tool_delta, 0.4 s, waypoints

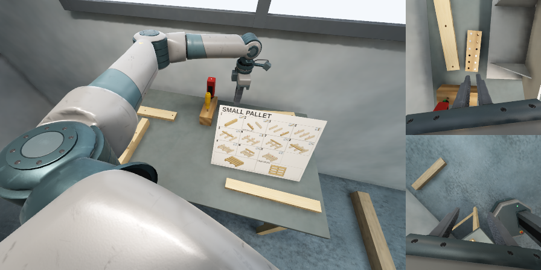R 654 451 -108, 0 100 0, -88 0 -48, 76. L 165 530 591, -1 100 0, -4 0 -100, 16. Base. Head 37 54. Camera 728, 0 81 59, 100 0 0

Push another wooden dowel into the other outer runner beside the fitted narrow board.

R500500500 L608534611500500523500 B500500500
